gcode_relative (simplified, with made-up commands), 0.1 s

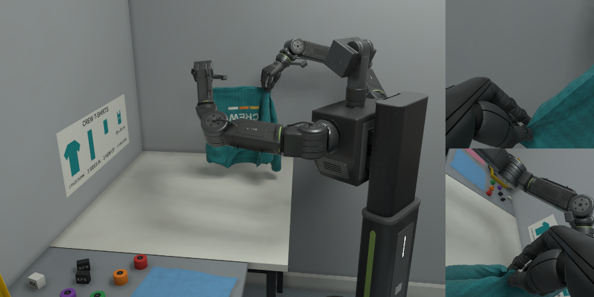R 474 -48 396, 23 14 -96, 0 99 15, 0, tips 12 35 105, 18 45 106, 1 44 106, -11 39 103, -23 40 92. L 674 102 396, 36 -32 -88, -66 58 -48, 0, tips 12 -31 105, 18 -45 106, 1 -43 106, -11 -38 102, -23 -39 92. Base. Camera -673 1262 775, 69 -63 -34, -68 -73 -3

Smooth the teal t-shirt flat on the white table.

T1 G91 G1 X10.5 Y-14.1 Z-0.7 A-0.1 B-0.5 C-1.2 S0.0
T2 G91 G1 X9.8 Y-13.3 Z-1.0 A0.0 B0.0 C0.0 S0.0
